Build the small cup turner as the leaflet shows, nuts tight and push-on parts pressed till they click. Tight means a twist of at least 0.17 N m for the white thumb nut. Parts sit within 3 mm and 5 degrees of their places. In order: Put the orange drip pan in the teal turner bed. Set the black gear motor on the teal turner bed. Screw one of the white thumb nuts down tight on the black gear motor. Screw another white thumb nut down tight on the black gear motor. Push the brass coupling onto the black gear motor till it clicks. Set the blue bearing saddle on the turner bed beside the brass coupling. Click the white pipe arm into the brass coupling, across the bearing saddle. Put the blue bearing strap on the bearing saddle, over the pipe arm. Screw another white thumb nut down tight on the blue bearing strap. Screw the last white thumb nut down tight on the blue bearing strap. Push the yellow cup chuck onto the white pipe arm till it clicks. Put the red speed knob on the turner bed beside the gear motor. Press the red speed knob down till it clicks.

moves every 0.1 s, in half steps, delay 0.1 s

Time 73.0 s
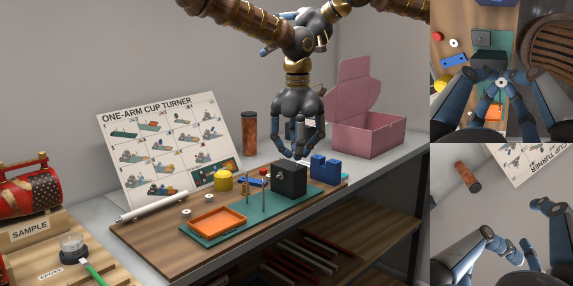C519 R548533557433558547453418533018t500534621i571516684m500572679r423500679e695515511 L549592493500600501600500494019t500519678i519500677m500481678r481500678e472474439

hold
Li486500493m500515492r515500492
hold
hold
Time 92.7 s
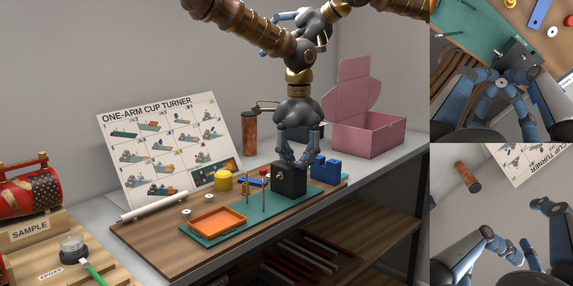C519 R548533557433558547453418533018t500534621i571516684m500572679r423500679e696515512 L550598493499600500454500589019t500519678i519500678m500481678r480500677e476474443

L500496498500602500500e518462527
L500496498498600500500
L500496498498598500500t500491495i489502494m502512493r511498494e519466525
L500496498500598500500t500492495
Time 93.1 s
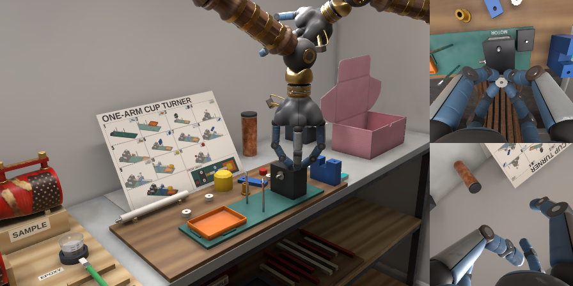C519 R548532557433558547453418533019t500534622i571516684m500572679r423500679e696515511 L550598493499600500537501593019t500519678i519500678m500481678r480500677e480464450

L500496498500592500500t500492496i490502495m502511494r510498495e516470519
L500496498500556500500m502512494
L500496498500520498500t500490495i487501493m502514493r513498493
hold
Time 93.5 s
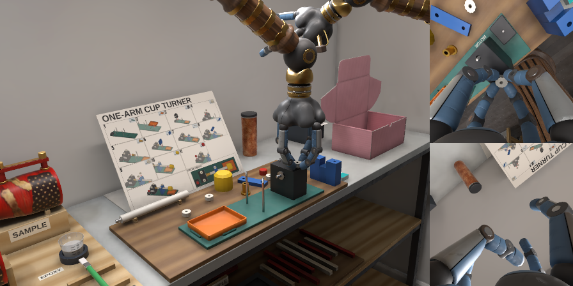C519 R548533557433558547453418533018t500534621i571516684m500572679r423500679e696515511 L550598493499600500578501562020t500519678i519500678m500480678r480500678e483460453

L500496498500498500500t500491495i488502494m502513493r512499494
Lt500492495i489502494m502512493r511499494
Li490501495m502512494
Lt500494497i493501496m501509495r508499496
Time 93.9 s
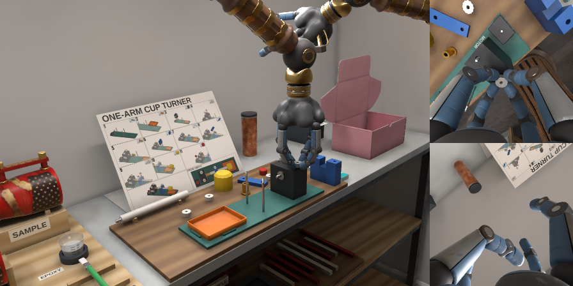C519 R548532557433558547453418533018t500534622i571516684m500572679r423500679e696515511 L550598493499600500579501562020t500520678i519500678m500480678r480500678e482460452

L500498498500496500500t500498500i497500499m500503499r503500499
L499498496500484500500t500501500i501500500m500499500r499500500
L499500496502452500500t500501500i501500500m500499500r499500500
L501500496502420500500t500502499i502500499m500499499r499500499e489526486
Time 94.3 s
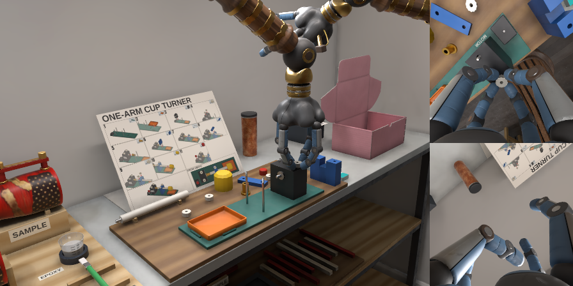C519 R548532557433558547453418533018t500534622i571516684m500572679r423500679e696515511 L550598493499600500567501574023t500521679i520500678m500478679r477500678e481462451

L501500496502404500500t500502500i502500500m500498500r498500500
L500498498500400500500t500503500i504500500m500497500r497500500
L502500498500400500500i503500500m500497500r498500500e488536480
L499500496500402502500t500502500i503500500
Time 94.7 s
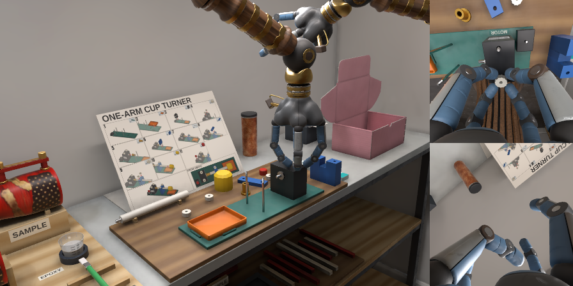C519 R548533557433558547453418533018t500534621i571516684m500572679r423500679e696515511 L550598493500600500509500600028t500524678i523500678m500476678r476500678e478467448

L501498496502402502500t500502500m500498500r499500500
L500498498502402500500i502500501r499500501e489538476
L499500496500400500500r499500501
L500500498500398500500r499500501
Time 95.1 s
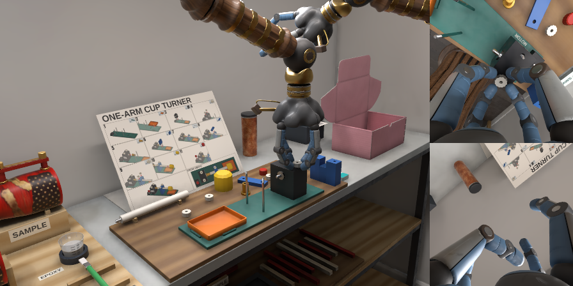C519 R548532557433558547453418533018t500534622i571516684m500572679r423500679e696515512 L550598493500600500439500579032t500526678i526500678m500474678r474500679e476475443

L502500498502398500500e494546473
L499498496502398502500
L499498496500396502500
L501500496500396500500e502552469
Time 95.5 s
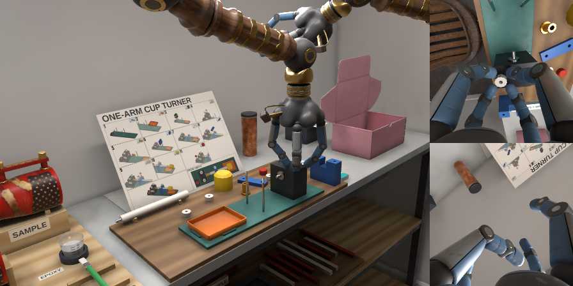C519 R548533557433558547453418533018t500534621i571516684m500572679r423500679e696515512 L550598493499600500400499503032t500526678i526500679m500474678r474500679e474488434

L502500498502398500500
L500500498502398500500
L500500498500396500500e510554467
L499498496500394502500
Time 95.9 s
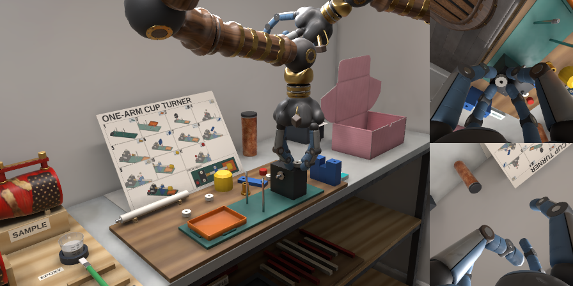C519 R548533557433558547453418533019t500534622i571516684m500572679r423500679e696515511 L550598493500600500427500432032t500526678i526500679m500474678r474500679e475500426

L501498496500392502500e518556468
L502500498502392500500
L500500498502392502500e525560462
L499500496502392502500
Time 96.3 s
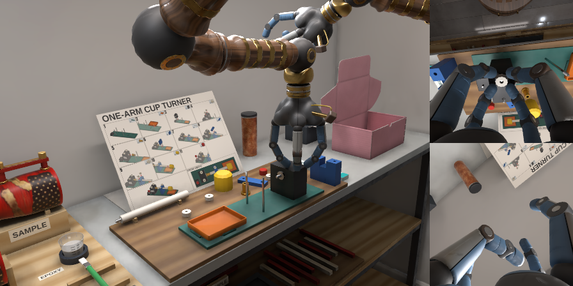C519 R548533557433558547453418533018t500534621i571516684m500572679r423500679e696515512 L550598493500600499500499400032t500526678i526500679m500474678r474500679e479513418

L500498498502392502500e533558464
L502500498502392500500
L500500498500392500500e544558466
L501500496500392502500
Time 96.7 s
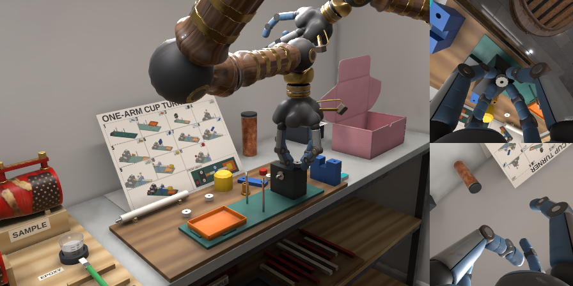C519 R548533557433558547453418533018t500534622i571516684m500572679r423500679e696515512 L550599493500600500566500425032t500526678i526500679m500474678r474500679e485523411

L500498498502392502500e555554468
L502498498502392502500
L499500496502392502500e561548471
L501500496500392502500
